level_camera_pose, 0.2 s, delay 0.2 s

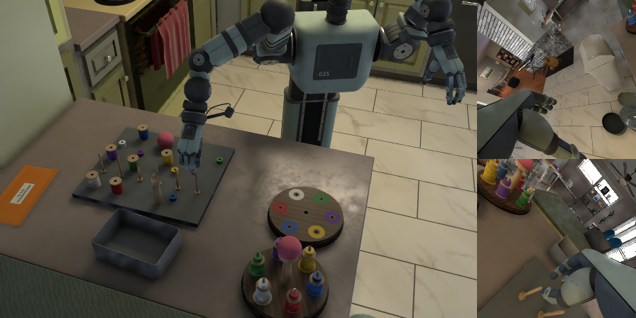R -110 799 882, 3 100 -7, -27 -6 -96, 8, tips 12 25 105, 13 54 106, 5 37 62, -8 34 55. L 512 630 990, 0 100 0, -38 0 92, 81, tips 13 10 103, 18 -89 104, 3 -89 105, -11 -90 102. Base. Camera 910, 0 66 75, 100 0 0
R472700471503600493473494404008t500500500i500500500m500500500r500500500 L628657497500600500462500592081t500500500i500500500m500500500r500500500 B500500500

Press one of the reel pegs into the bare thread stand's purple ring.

R473707471503600493472494404008i500501500m499500500
